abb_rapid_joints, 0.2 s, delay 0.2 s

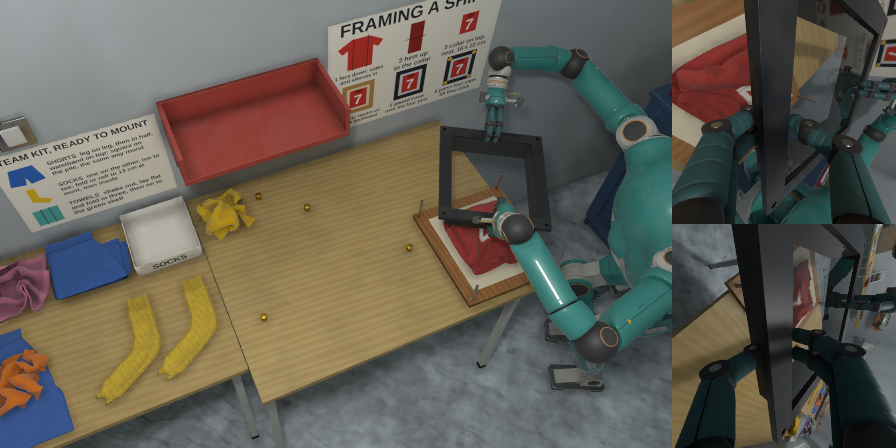R joints 87 88 -31 96 135 -79 -58, 523 -220 184, 3 76 -65, -5 65 76, 15, tips 0 -17 144, 12 15 145, -12 14 145. L joints 111 75 -54 104 -58 67 -35, 520 66 181, 2 -70 -71, -4 -71 70, 13, tips 0 13 144, 12 -17 146, -12 -17 146. Torso joints 288. Base. Camera 860 1091 1491, 5 -59 -81, -99 -10 1
T_ROB_R: MoveAbsJ [86.5,88.4,-31.1,95.9,134.7,-78.8,-58.2], vmax, fine, tool0;
T_ROB_R: g_MoveTo 14.5;
T_ROB_R: Set_thumb [0.0,-17.1,143.8];
T_ROB_R: Set_index [11.5,14.9,145.0];
T_ROB_R: Set_middle [-11.5,14.2,145.0];
T_ROB_L: MoveAbsJ [111.3,74.7,-53.6,104.3,-57.6,67.0,-35.5], vmax, fine, tool0;
T_ROB_L: g_MoveTo 12.7;
T_ROB_L: Set_thumb [0.0,12.7,144.3];
T_ROB_L: Set_index [11.5,-17.2,146.1];
T_ROB_L: Set_middle [-11.5,-17.1,146.4];
Set_torso [287.9];
Set_base [0.0,0.0,0.0];

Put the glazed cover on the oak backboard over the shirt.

T_ROB_R: MoveAbsJ [89.4,85.0,-32.4,94.2,133.0,-81.2,-57.7], vmax, fine, tool0;
T_ROB_R: g_MoveTo 0.0;
T_ROB_R: Set_thumb [0.0,-5.3,140.0];
T_ROB_R: Set_index [11.5,5.9,142.0];
T_ROB_R: Set_middle [-11.5,2.9,140.6];
T_ROB_L: MoveAbsJ [110.7,77.2,-53.3,107.3,-57.9,65.3,-32.7], vmax, fine, tool0;
T_ROB_L: g_MoveTo 0.5;
T_ROB_L: Set_thumb [0.0,0.0,138.3];
T_ROB_L: Set_index [11.5,-2.6,140.4];
T_ROB_L: Set_middle [-11.5,-4.2,142.2];
